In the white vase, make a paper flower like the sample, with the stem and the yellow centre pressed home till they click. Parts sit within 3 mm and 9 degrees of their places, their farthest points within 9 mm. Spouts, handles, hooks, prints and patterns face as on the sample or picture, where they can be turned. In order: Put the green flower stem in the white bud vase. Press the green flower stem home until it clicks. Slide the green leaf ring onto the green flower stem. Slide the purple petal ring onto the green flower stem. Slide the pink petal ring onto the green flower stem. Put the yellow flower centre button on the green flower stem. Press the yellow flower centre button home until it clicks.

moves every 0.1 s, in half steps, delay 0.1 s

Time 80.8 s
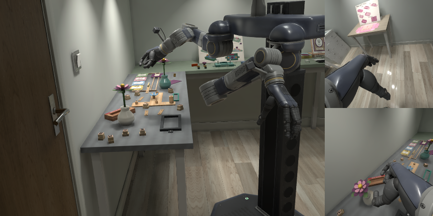C518 R468572643435571473462500592033t515513609i515580611m507543574r490540566l478539559e533540705 L581595482473596489450496587096t515512623i521394624m504394625r487393622l472396602e546587563

hold
hold
hold
hold
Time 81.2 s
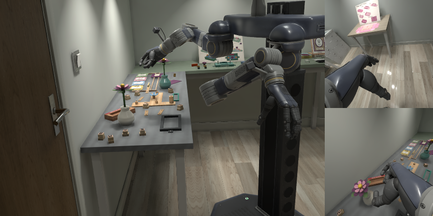C518 R468572643435571473462500592033t515513609i515580611m507543574r490540566l478539559e533540705 L581595482473596489450496587096t515512623i521394624m504394625r487393622l472396602e546587563

hold
hold
hold
hold
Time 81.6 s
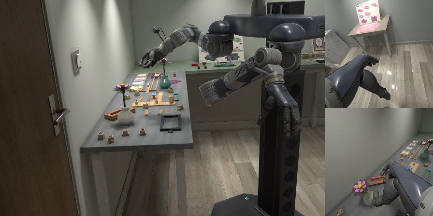C518 R468572643435571473462500592033t515513609i515580611m507543574r490540566l478539559e533540705 L581595482473596489450496587096t515512623i521394624m504394625r487393622l472396602e546587563

done
